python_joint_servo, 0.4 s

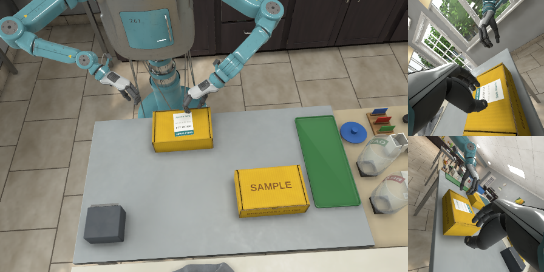R joints 87 53 -105 127 26 -28 54, 433 -67 934, 20 28 -94, 55 76 35, 37, tips 15 21 124, 21 72 125, 4 72 125. L joints 62 60 -68 105 102 -38 -39, 487 174 925, 12 -27 -96, -41 87 -29, 36, tips 15 -21 124, 21 -72 125, 4 -73 125. Torso joints 305. Base. Camera 1273 228 1950, -54 -2 -84, 5 100 -5
right.servo_j([1.519, 0.929, -1.835, 2.222, 0.449, -0.486, 0.944])
right.gripper.move(0.037)
right.move_thumb(0.015, 0.021, 0.124)
right.move_index(0.021, 0.072, 0.125)
right.move_middle(0.004, 0.072, 0.125)
left.servo_j([1.087, 1.054, -1.194, 1.840, 1.779, -0.655, -0.673])
left.gripper.move(0.036)
left.move_thumb(0.015, -0.021, 0.124)
left.move_index(0.021, -0.072, 0.125)
left.move_middle(0.004, -0.073, 0.125)
torso.move(0.305)
base.move(0.000, 0.000, 0.000)

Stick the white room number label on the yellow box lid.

right.servo_j([1.522, 0.929, -1.835, 2.224, 0.452, -0.488, 0.943])
right.move_thumb(0.015, 0.020, 0.124)
right.move_index(0.021, 0.073, 0.125)
left.servo_j([1.098, 1.245, -1.152, 1.787, 2.001, -0.789, -0.890])
left.gripper.move(0.037)
left.move_thumb(0.016, -0.021, 0.124)
left.move_index(0.021, -0.073, 0.125)
left.move_middle(0.004, -0.072, 0.125)
torso.move(0.304)
